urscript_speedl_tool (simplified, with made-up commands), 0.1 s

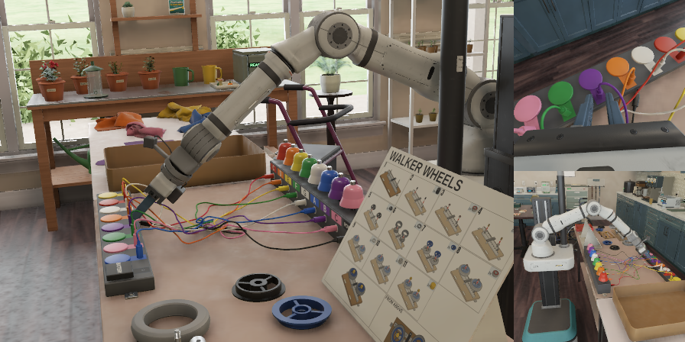R -288 442 1344, -69 71 10, 13 -1 99, 21. Base. Camera 1302, -1 26 97, 100 4 0

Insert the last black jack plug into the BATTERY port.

speedl(in_tool([0.014, 0.013, -0.145, -0.07, -0.02, -1.02]), a=5)
rq_move(177)
set_base([0.000, 0.000, 0.00])
